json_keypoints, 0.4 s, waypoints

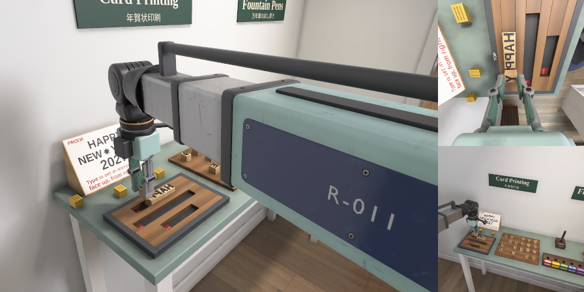R 379 -537 65, -1 -1 -100, -71 70 0, 23. Base. Camera 294 6 434, -12 -89 -44, -99 11 5
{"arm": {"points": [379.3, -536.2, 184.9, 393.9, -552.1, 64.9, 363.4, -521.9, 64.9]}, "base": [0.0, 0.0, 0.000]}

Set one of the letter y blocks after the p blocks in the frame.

{"arm": {"points": [383.9, -533.4, 181.7, 390.7, -540.4, 61.7, 376.6, -526.3, 61.7]}, "base": [0.0, 0.1, 0.001]}
